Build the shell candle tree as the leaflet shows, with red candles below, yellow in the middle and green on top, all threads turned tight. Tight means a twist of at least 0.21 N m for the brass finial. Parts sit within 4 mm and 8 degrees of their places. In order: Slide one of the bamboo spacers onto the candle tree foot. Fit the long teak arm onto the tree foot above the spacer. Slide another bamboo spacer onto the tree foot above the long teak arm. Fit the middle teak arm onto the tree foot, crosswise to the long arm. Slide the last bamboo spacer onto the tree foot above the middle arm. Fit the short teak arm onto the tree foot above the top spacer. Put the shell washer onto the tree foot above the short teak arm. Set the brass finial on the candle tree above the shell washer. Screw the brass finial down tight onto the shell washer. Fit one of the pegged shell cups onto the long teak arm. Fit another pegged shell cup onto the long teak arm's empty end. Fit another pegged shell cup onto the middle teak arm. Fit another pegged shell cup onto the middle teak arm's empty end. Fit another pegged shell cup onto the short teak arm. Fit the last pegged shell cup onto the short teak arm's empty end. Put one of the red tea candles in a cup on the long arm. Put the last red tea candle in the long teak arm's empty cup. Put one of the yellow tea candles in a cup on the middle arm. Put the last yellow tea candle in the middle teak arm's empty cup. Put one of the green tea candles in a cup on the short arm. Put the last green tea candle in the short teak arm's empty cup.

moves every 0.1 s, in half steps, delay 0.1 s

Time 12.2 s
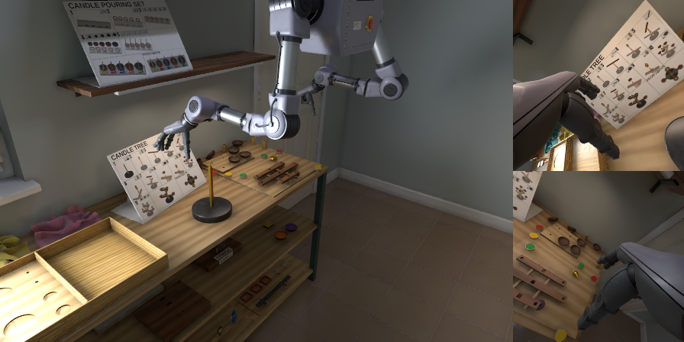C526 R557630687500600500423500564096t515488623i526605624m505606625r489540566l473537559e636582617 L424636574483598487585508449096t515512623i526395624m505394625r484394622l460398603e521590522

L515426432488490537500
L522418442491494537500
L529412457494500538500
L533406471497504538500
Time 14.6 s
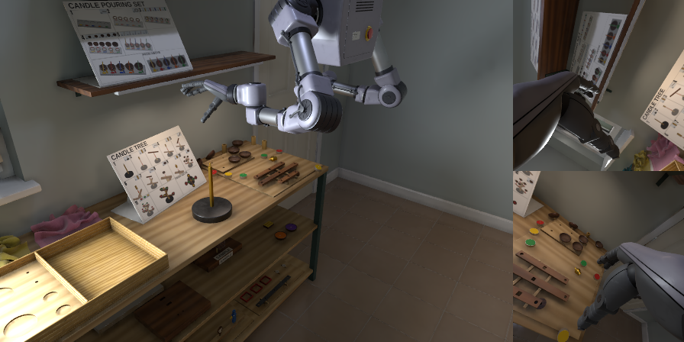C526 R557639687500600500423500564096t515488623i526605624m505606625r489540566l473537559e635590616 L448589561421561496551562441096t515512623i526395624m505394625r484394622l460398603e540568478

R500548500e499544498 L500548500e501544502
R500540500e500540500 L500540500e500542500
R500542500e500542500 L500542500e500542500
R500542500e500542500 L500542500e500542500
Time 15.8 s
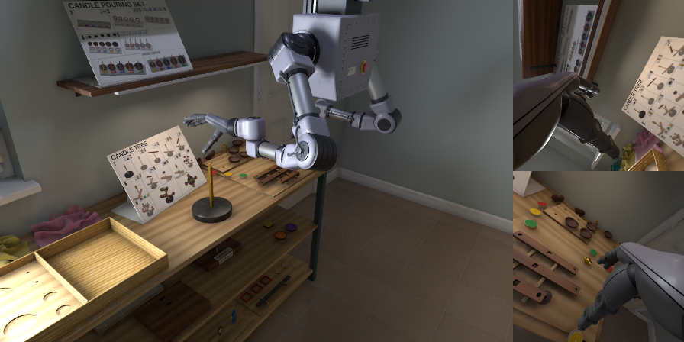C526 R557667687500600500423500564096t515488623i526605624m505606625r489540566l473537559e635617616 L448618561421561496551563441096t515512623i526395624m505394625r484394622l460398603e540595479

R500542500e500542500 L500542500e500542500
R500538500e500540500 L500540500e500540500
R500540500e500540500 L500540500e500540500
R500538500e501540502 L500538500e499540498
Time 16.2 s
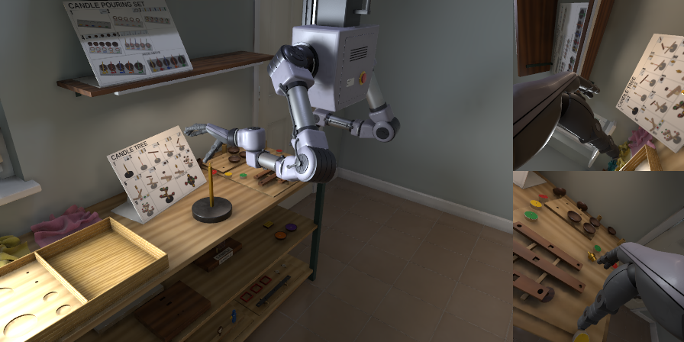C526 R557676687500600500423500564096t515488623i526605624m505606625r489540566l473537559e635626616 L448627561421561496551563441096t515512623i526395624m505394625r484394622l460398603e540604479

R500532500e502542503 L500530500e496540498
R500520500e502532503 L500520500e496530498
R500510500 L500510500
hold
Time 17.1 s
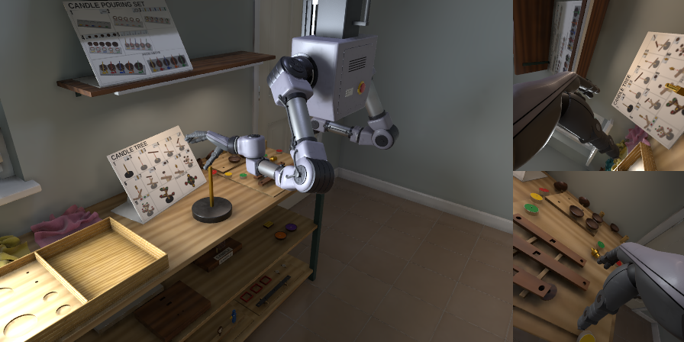C526 R557682687500600500423500564096t515488623i526605624m505606625r489540566l473537559e635634616 L448633561421561496551563441096t515512623i526395624m505394625r484394622l460398603e540613478

R469496576494514506500t500509501i499491501m500491500
R463496592491524511500t500510500i499490500m500490500
R458498603487530513500t500510500i499490500m500489500
R456498604487530513500t500511500i499490500m500489500
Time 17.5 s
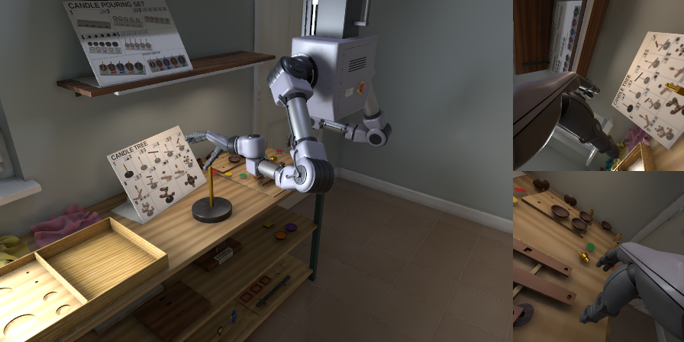C526 R551682701495600495430500571084t515497624i525596626m505597625r489540566l473537559e633637633 L448633561421561496551563441096t515512623i526395624m505394625r484394622l460398603e540613478

R457500601488530515500t500511500i499490500m500489500
R458502603489532517500t500511500i499489500m500489500
R455504602492532517500t500511500i499489500m500489500
R453506602495532518500i500497500m500497500r500500499
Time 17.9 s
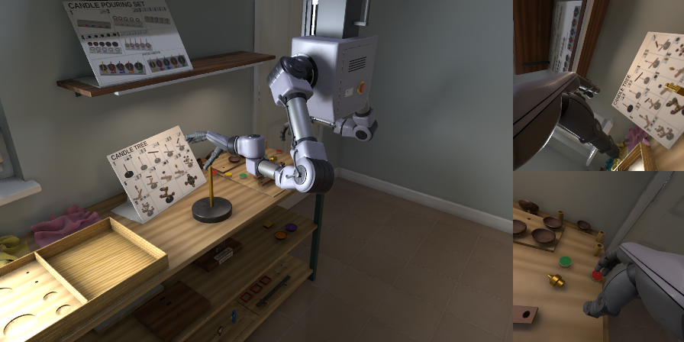C526 R542682723482598488448501585058t515510624i524583626m505583625r489540566l473537559e622638652 L448633561421561496551563441096t515512623i526395624m505394625r484394622l460398603e540613478

R454510596495530518500t500499500i500499500m500499500r500500499
R454514596495530518500t500499500i500498500m500498500r500501500
R453520592497530517500t500499500i500499500m500499500r500500501
R452526580497526514500t501513499i500493499m500494499r500500499l500501499
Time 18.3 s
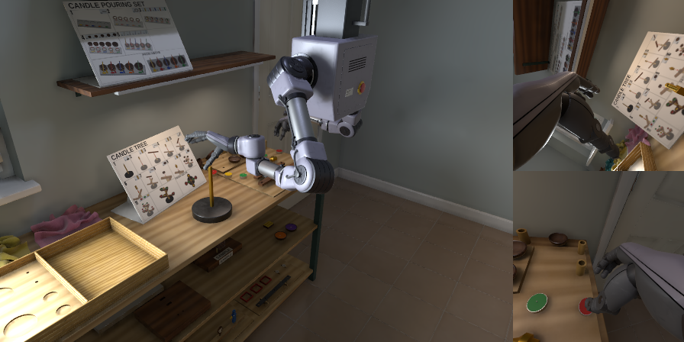C526 R531683745467594488468501595049t515514624i523578626m505579625r489540566l473537559e607638663 L448633561421561496551563441096t515512623i526395624m505394625r484394622l460398603e540613478

R461530550498516508500t500501500i500499500m500499500r500499500l500501500 L500500500
R473528525t500501500i500498500m500499500
R487518506503502501500i500502500r500500501l500500501
hold
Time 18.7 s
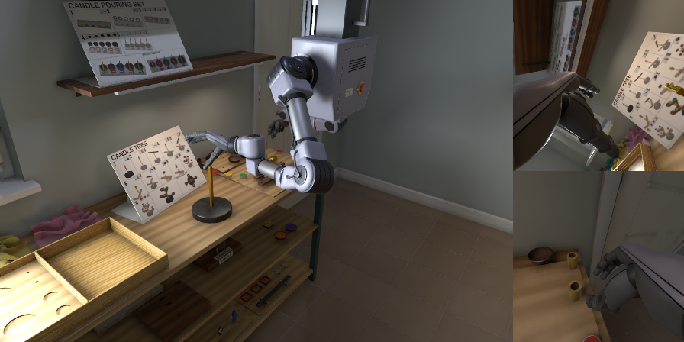C526 R523689757459591491480501598041t515519624i523575625m505576625r489540566l473538559e592636669 L448633561421561496551563441096t515512623i526395624m505394625r484394622l460398603e540613479

hold
hold
R486512493
R472524487
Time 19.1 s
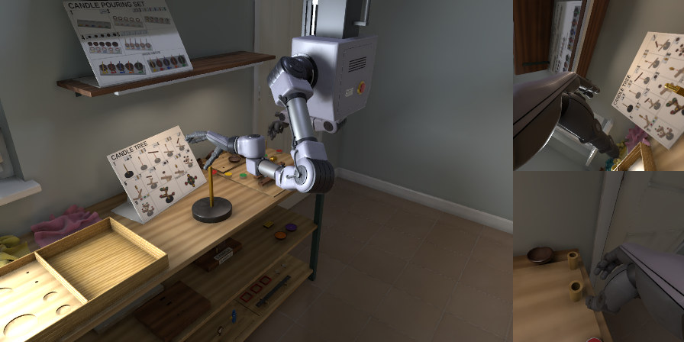C526 R522689757459591492481500598042t515518624i523576625m505576625r489540566l473538560e592636669 L448633561421561496551563441096t515512623i526395624m505394625r484394622l460398603e540613479

R463536484
R465542487
R472542490
R482532495
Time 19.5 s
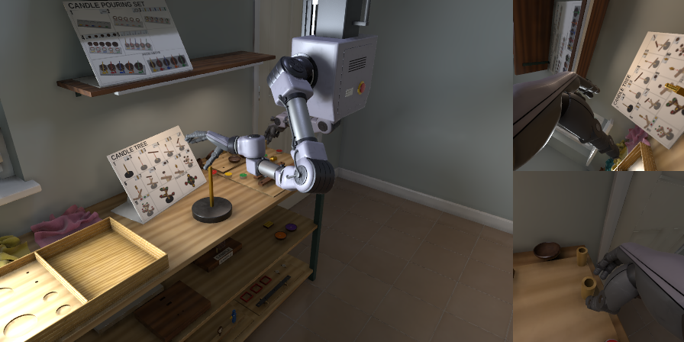C526 R516696755459591492481500598042t515518624i523576625m505576625r489540566l473538560e584637667 L448633561421561496551563441096t515512623i526395624m505394625r484394622l460398603e540613479

R493516497
hold
R500500500
hold
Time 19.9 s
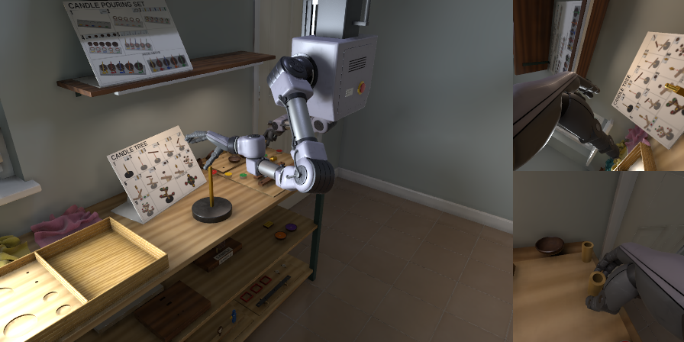C526 R513701754459591492481500598042t515518624i523576625m505576625r489540566l473538560e580636667 L448633561421561496551563441096t515512623i526395624m505394625r484394622l460398603e540613479

Rt500502500i500499500m500499500
Rt500505500i500496500m500495500
hold
Rt500504500i500496500m500495500
Rt500504500i500496500m500495500
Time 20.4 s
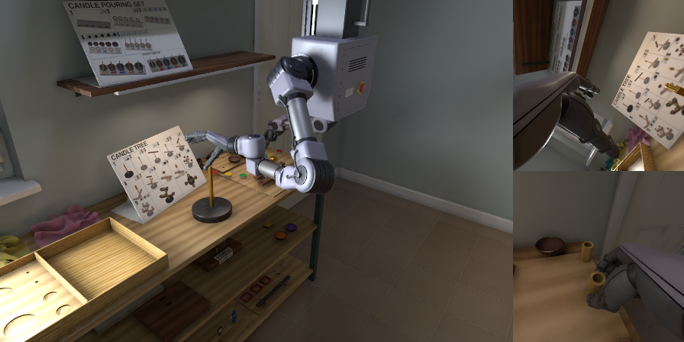C526 R513701754459591492481500598034t515522624i523572625m505571625r489540566l473538560e580636667 L448633561421561496551563441096t515512623i526395624m505394625r484394622l460398603e540613479

Ri500496500m500495500
Rt500504500i500496500m500495500
Rt500504500i500496500m500495500
Rt500504500i500496500m500495500
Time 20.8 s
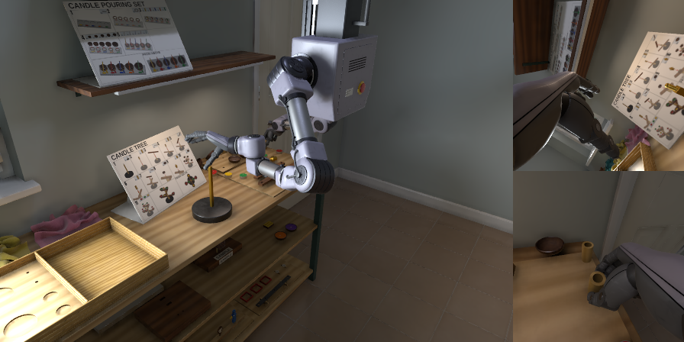C526 R513701754459591492481500598025t515526624i522567625m505565625r489540566l473538560e580636667 L448633561421561496551563441096t515512623i526395624m505394625r484394622l460398603e540613479

Rt500504500i500496500m500495500
Rt500501500i500499500m500499500
Rt500505499i500499500m500498499r500500499l500500499
R500500500t500508498i500498499m500498498r500500497l500500497
R500490500
R500476500t500508498i500496499m500495499r500500497
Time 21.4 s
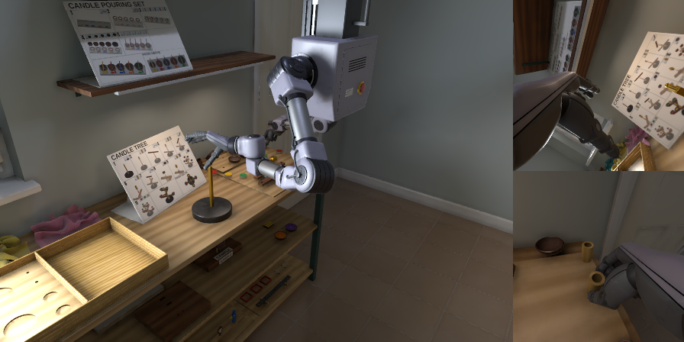C526 R513700754459591492481500598021t515528624i522565625m505563625r489540564l473538558e580636667 L448633561421561496551563441096t515512623i526395624m505394625r484394622l460398603e540613479

R500460500r500500497l500500498
R494444499500498500500r500500497l500500498
R481430493500496500500m500495498r500500497l500500498
R466420485500494500500t501508498r500500497l500500498
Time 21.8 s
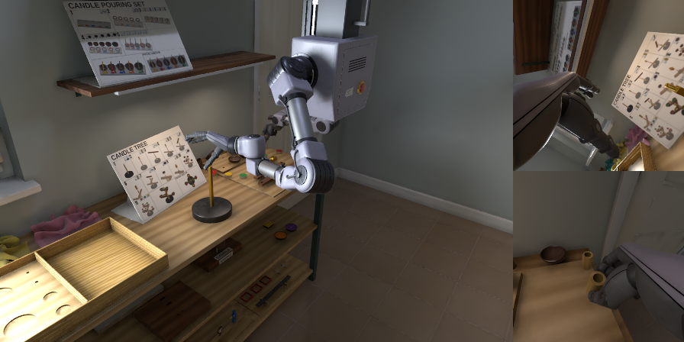C526 R512691754459591492480500598020t515529624i522565625m505563626r489540561l473538555e583637667 L448633561421561496551563441096t515512623i526395624m505394625r484394622l460398603e540613479

R449418478500492500500
R443420476500492500500
R439430474500492500500r500501499l500501499
R443440476500494500500
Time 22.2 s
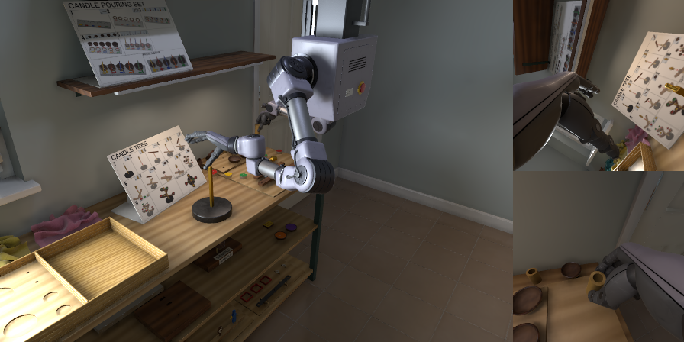C526 R502673749459591490475499597020t515529624i522565625m505562626r489540558l473538554e579637665 L448633561421561496551563441096t515512623i526395624m505394625r484394622l460398603e540613479

R453454481498496501500
R468470488r500501499l500501499
R486486493500498500500
hold
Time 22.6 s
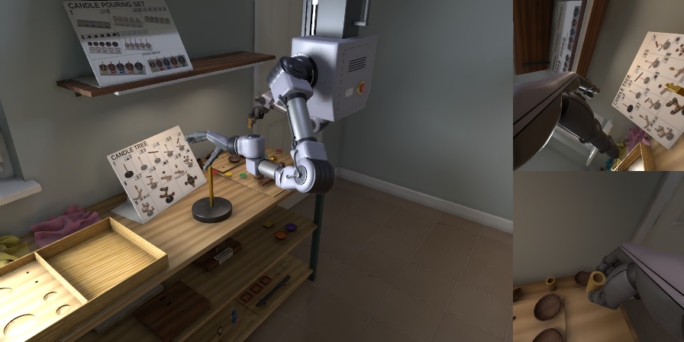C526 R493665745459591489473500596020t515529624i522565625m505562626r488542557l472539552e571635664 L448633561421561496551563441096t515512623i526395624m505394625r484394622l460398603e540613479

hold
R500500500
hold
B496503504
B488508511
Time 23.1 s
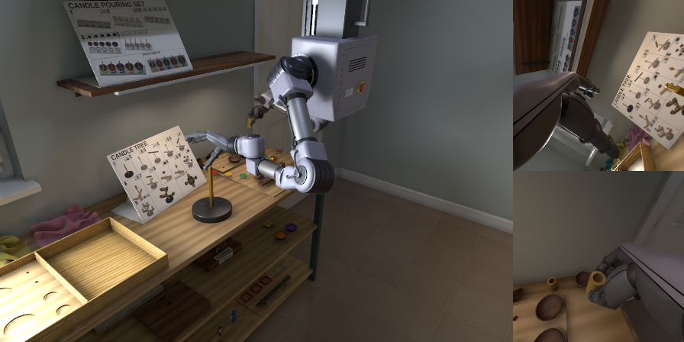C526 R493664745459591489472499596020t515529624i522565625m505562626r488542557l472540552e570635664 L448633561421561496551563441096t515512623i526395624m505394625r484394622l460398603e540613479

B479513520
B470518528
B463522534
B456526540
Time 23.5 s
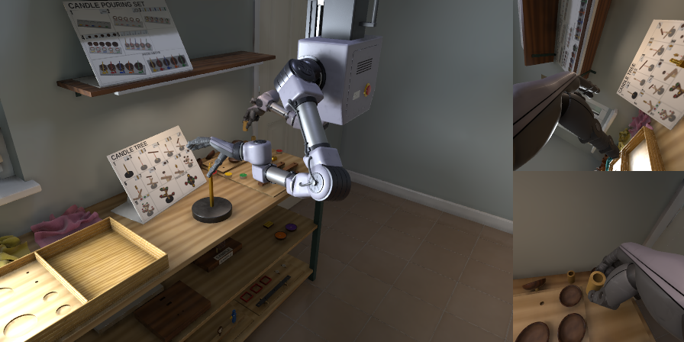C526 R486664728460591486466499594020t515529624i522565625m505562626r488542557l472540552e569635655 L454633542421561491555563445096t515512623i526395624m505394625r484394622l460398603e549613468

B450529545
B446532549
B443533552
B442533554
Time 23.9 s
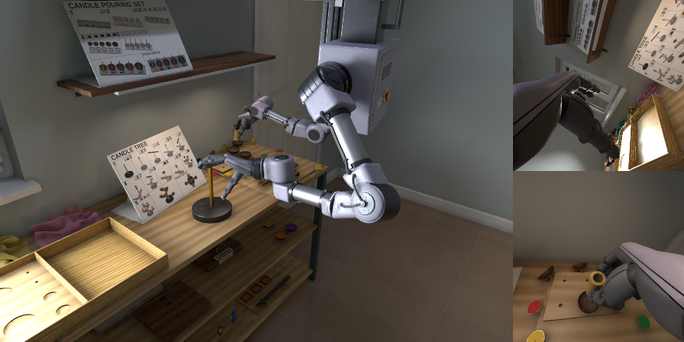C526 R475665691463591481453500588020t515529624i522565625m505562626r488542557l472540552e568635632 L470633502423561480562563453096t515512623i526395624m505394625r484394622l460398603e573613444

B441533554
B441534553
B445532550
B449530548
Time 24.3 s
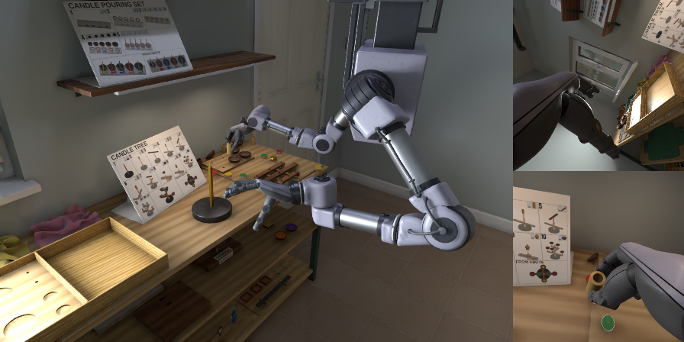C526 R470665648466591475440500580020t515529624i522565625m505562626r488542557l472540552e571635604 L495633461427561468569562463096t515512623i526395624m505394625r484394622l460398603e606613419

B454527543
B460524536
B467520530
B475515523
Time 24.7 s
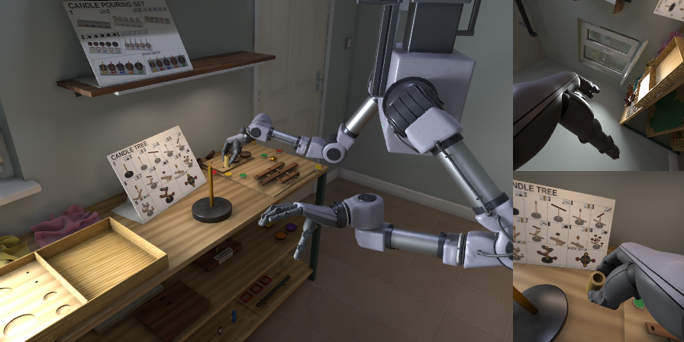C526 R471665615470591471430500572020t515529624i522565625m505562626r488542557l472540552e576635582 L518633432432561460573563472096t515512623i526395624m505394625r484394622l460398603e635613404

B484509515
B493504507
Rt502507499
hold
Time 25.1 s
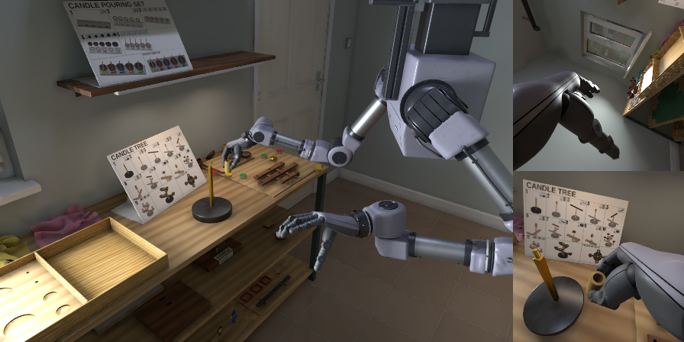C526 R472665605471591470428499569020t515529624i522565625m505562626r488542557l472540552e579635574 L526633424434561457574562475096t515512623i526395624m505394625r484394622l460398603e647613399

hold
hold
hold
hold
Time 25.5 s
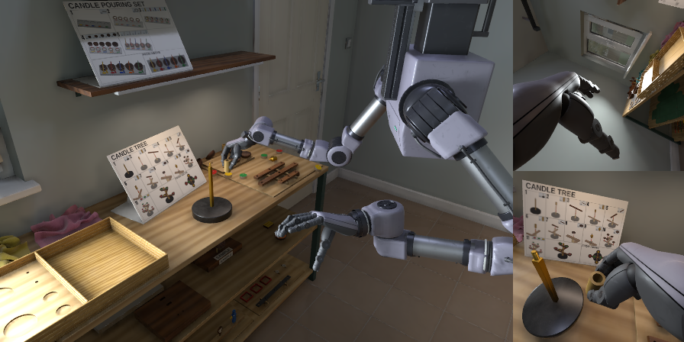C526 R471664605471591470428499569020t517528625i522565625m505562625r488542557l472540552e579635575 L526633424434561457574562475096t515512623i526395624m505394625r484394622l460398603e647613399

R494484492t500508498
R487466483500498500500
R478446471500496500500
R474434462500494500500
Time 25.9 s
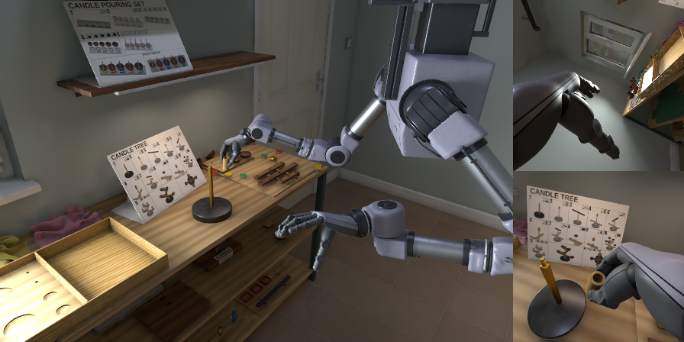C526 R470660603471591470427499568020t516529625i522565625m505562625r488542557l472540552e578634573 L526633424434561457574563475096t515512623i526395624m505394625r484394622l460398603e647613399

R467428454500494500500
R465428452500494500500
R465438452500492500500
R467456456
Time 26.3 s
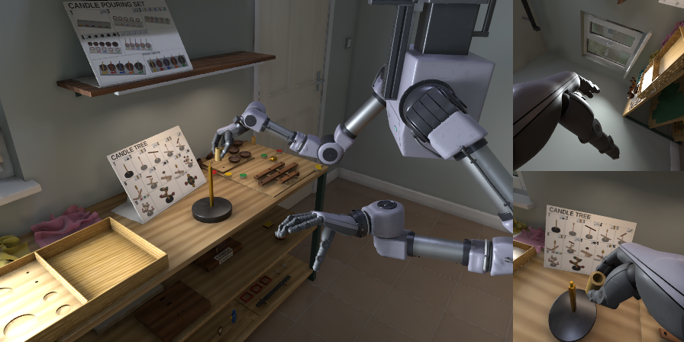C526 R463645593472591468424499565020t516529625i522565625m505562625r488542557l472540552e569630568 L526633424434561457574563475096t515512623i526395624m505394625r484394622l460398603e647613399

R478486469500496500500
R489510483t499507498i500496499
R498514494
hold
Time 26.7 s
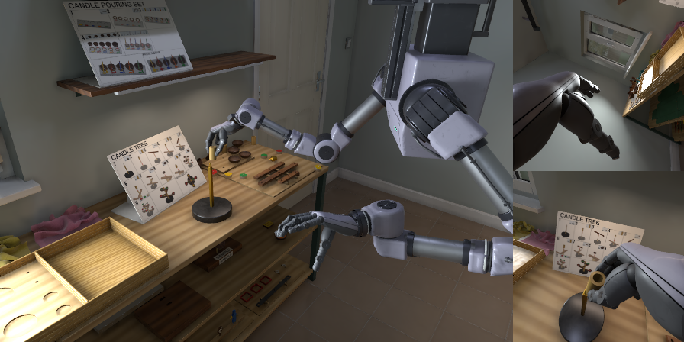C526 R459642587473591468422499563020t516529625i522565625m505562625r488542557l472540552e564627563 L526633424434561457574563475096t515512623i526395624m505394625r484394622l460398603e647613399

hold
hold
hold
R500500502
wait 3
R490506495504500496500
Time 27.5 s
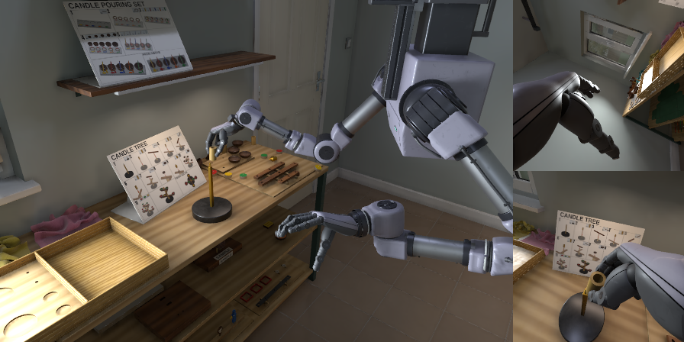C526 R459643587473591468422499563020t515528624i522565625m505562625r488542557l472540552e564627563 L526633424434561457574563475096t515512623i526395624m505394625r484394622l460398603e647613399

R483512487509500491500
R483516483512500493500
R489524487508500496500
R494528496
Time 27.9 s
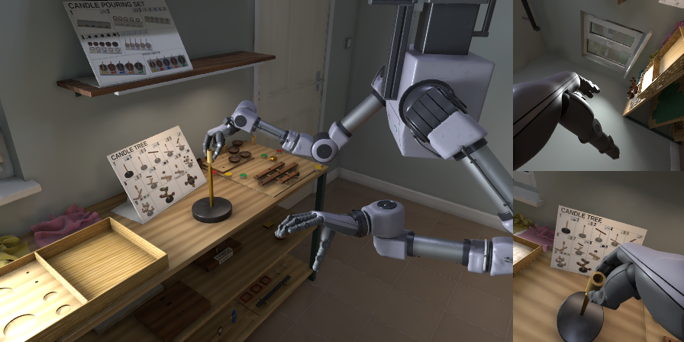C526 R456645585477593473422499563020t515528624i522565625m505562625r488542557l472540552e561625560 L526633424433561457574563475096t515512623i526395624m505394625r484394622l460398603e647613399

R498528500
R500534500502498500500
R500544500502496500500t502508498
R500562500500492500500
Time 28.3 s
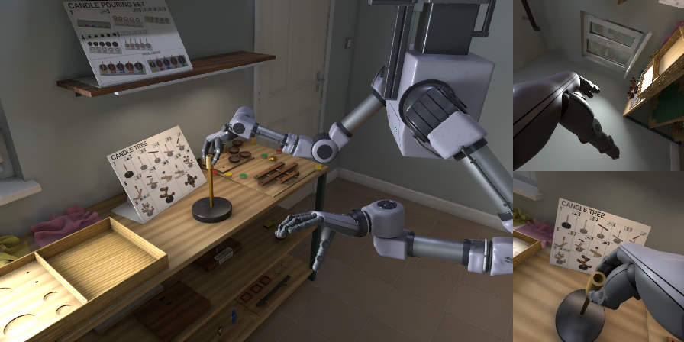C526 R455652585478594474422499562020t515528624i522565625m505562625r488542557l472540552e562625559 L526633424434561457574563475096t515512623i526395624m505394625r484394622l460398603e647613399

R500582500500490500500
R500592500500488500500
R500596500500486500500
R500592502500486502500
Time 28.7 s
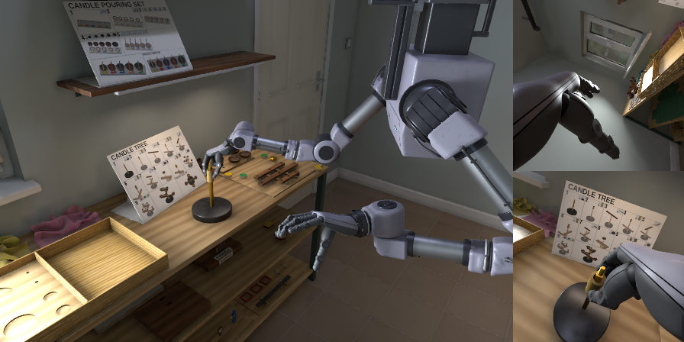C526 R455668585480594473417499556020t516529624i522565625m505562625r488542557l472540552e563626561 L526633424434561457574562475096t515512623i526395624m505394625r484394622l460398603e647613399

R500594502500488502500
R500584500500490500500
R498574500500490500500
R498550500t500507498
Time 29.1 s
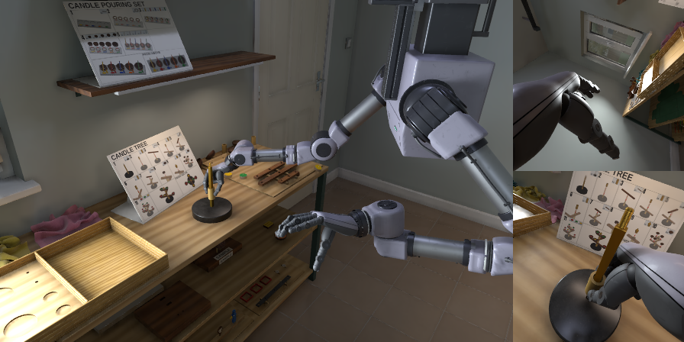C526 R456688585483594471412499548020t516529624i522565625m505562625r488542557l472540552e561624564 L526633424434561457574562475096t515512623i526395624m505394625r484394622l460398603e647613399

R500530500500498500500
R500514500
hold
hold
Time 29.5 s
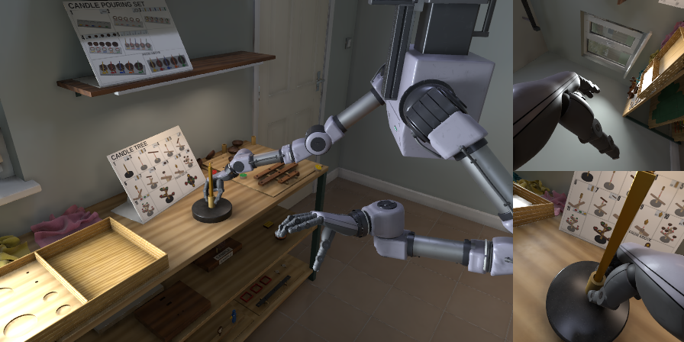C526 R455696585484594470411499546020t516529624i522565625m505562625r488542557l472540552e556620566 L526633424434561457574563475096t515512623i526395624m505394625r484394622l460398603e647613399

hold
Rt500504499i500498499m500498499
Rt500499500i500499500m500499500
Ri500501500m500501500
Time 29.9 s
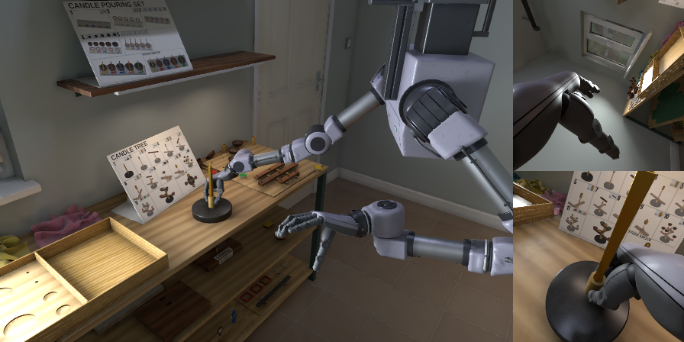C526 R455696585484594470411499546020t516528624i522565625m505562625r488542557l472540552e556620566 L526633424434561457574563475096t515512623i526395624m505394625r484394622l460398603e647613399

Ri500501500
Rt500499500i500502500m500502500
Rm500502500
Rt500495500i500505500m500505500
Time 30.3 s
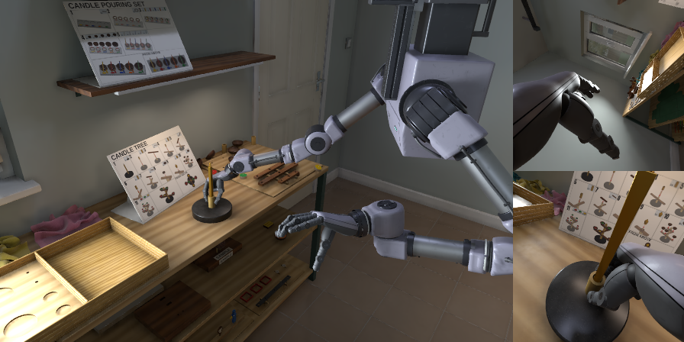C526 R455696585484594470411499546023t516526624i522567625m505563625r488542557l472540552e556620566 L526633424434561457574563475096t515512623i526395624m505394625r484394622l460398603e647613399

Rt500494500i501505500m500509500r500499504l500499503
Rt500496500r500499505l500498505
Rr500499506l500498505
Rr500499505l500499504
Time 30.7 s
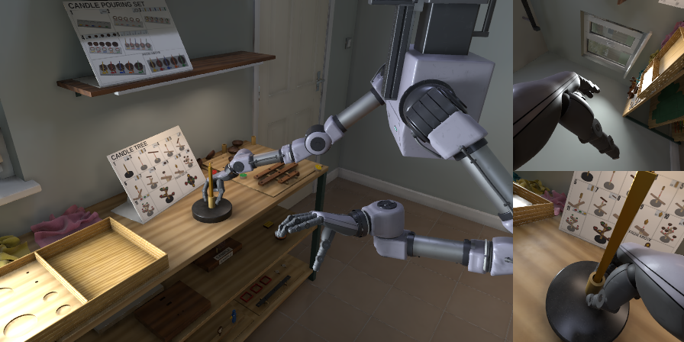C526 R455695585484594470411499546035t515521624i523572625m505572625r489541561l473538556e556620566 L526633424434561457574563475096t515512623i526395624m505394625r484394622l460398603e647613399

Rr500499504l500500503
hold
hold
R509492515t500501500i500499500m500499500
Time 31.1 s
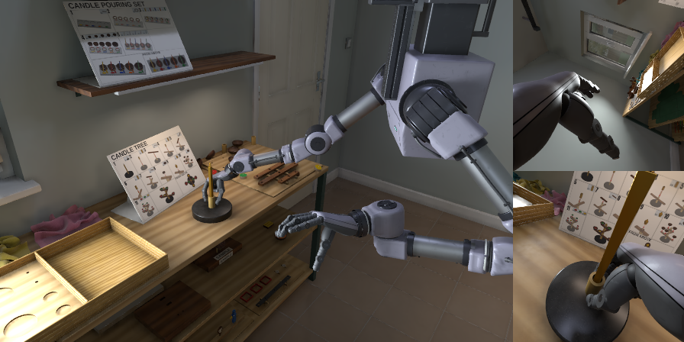C526 R455695585484594470411499546036t515521624i523572625m505572625r489540566l473538559e556620566 L526633424434561457574563475096t515512623i526395624m505394625r484394622l460398603e647613399

R518484533
R527480548
R531474556
R544474567
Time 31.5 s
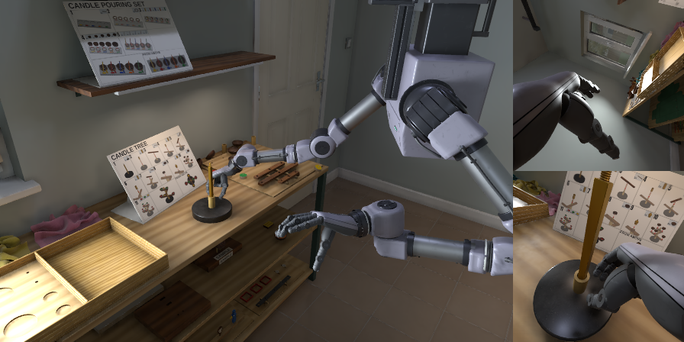C526 R459692593484594470411499546034t516522624i523571625m505572625r489540566l473538559e561624568 L526633424434561457574563475096t515512623i526395624m505394625r484394622l460398603e647613399

R559480575498502500500
R571486580498504500500
R575488582498506500500
R575488580498508500500
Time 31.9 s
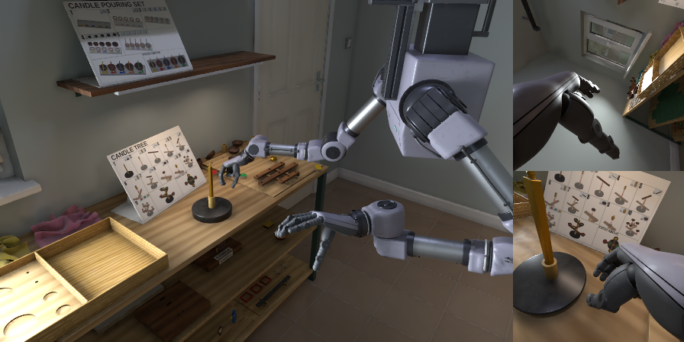C526 R472688609483594470412499548034t516522624i523571625m505571625r489540566l473538559e574631578 L526633424434561457574562475096t515512623i526395624m505394625r484394622l460398603e647613399

R577490581498508500500
R577492579496506502500
R579494581496506500500
R579494579498506500500
